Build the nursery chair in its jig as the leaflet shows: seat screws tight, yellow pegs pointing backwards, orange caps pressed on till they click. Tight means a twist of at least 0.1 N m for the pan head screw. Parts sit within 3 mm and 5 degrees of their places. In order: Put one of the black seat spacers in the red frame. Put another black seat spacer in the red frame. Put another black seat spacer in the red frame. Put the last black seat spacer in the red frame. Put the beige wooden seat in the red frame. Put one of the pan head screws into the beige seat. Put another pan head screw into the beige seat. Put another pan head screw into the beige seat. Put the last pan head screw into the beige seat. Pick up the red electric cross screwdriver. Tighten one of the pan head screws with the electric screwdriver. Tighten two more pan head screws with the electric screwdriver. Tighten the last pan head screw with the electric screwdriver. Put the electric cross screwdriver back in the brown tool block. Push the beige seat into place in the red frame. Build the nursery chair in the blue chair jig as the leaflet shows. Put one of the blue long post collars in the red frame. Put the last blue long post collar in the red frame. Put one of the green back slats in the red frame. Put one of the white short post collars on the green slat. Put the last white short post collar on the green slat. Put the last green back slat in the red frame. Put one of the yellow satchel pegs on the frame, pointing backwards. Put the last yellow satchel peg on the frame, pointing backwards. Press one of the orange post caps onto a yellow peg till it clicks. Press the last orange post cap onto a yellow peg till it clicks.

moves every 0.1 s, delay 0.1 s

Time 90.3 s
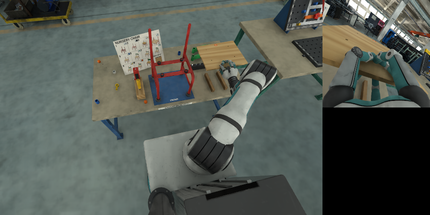C562 R618686449486493599592535516012t500485642i504495635m509505639r488511642l483500642e594605344 E488562

R493482505502501500500
R497491502
hold
hold
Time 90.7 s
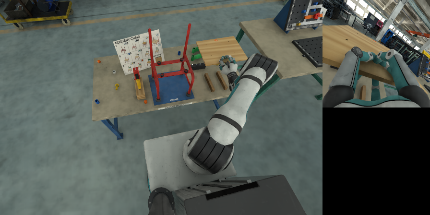C562 R616680452487492599592535515012t500485642i504495635m509505639r488511642l483500642e591599345 E488562

hold
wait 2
R498497498
hold
hold
